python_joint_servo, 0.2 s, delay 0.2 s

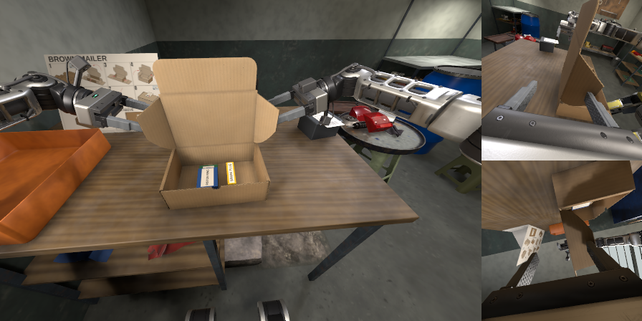R joints 89 45 -88 66 -23 72 -82, 546 -141 176, -2 94 -34, -100 -3 0, 92. L joints 91 53 -92 66 -20 76 -85, 537 208 176, 3 -94 -34, -100 -3 0, 92. Torso joints 295. Base. Head -5 42. Camera 123 -7 375, 74 -7 -67, -9 -100 0
right.servo_j([1.548, 0.788, -1.532, 1.149, -0.397, 1.261, -1.438])
right.gripper.move(0.092)
left.servo_j([1.587, 0.925, -1.600, 1.151, -0.342, 1.325, -1.490])
left.gripper.move(0.092)
torso.move(0.295)
base.move(0.000, 0.000, 0.000)
head.move(-0.088, 0.732)

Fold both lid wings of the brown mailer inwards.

right.servo_j([1.572, 0.820, -1.574, 1.326, -0.387, 1.121, -1.397])
left.servo_j([1.617, 0.969, -1.644, 1.339, -0.332, 1.186, -1.454])
head.move(-0.087, 0.731)
